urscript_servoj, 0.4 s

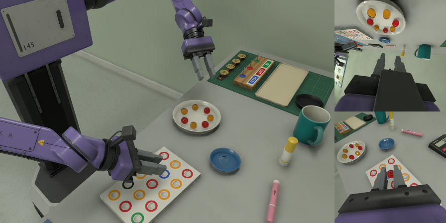R joints 95 35 64 81 138 21 -58, 656 -44 81, 42 72 -56, 86 -50 0, 21. L joints 146 81 22 120 74 23 7, 558 285 143, 72 -42 -56, 50 87 0, 29. Torso joints 694. Camera 954 -339 612, -51 56 -65, 74 67 0
servoj([1.6551, 0.6046, 1.1243, 1.4149, 2.4097, 0.3693, -1.0175]) # right
rq_move(199) # right
servoj([2.5480, 1.4131, 0.3879, 2.0974, 1.2945, 0.4015, 0.1162]) # left
rq_move(176) # left
set_torso([0.694])

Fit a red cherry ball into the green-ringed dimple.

servoj([1.6782, 0.7443, 1.0736, 1.3975, 2.3797, 0.3230, -0.9189]) # right
rq_move(255) # right
servoj([2.1788, 1.0573, 0.5208, 1.8658, 1.5829, 0.1126, 0.0981]) # left
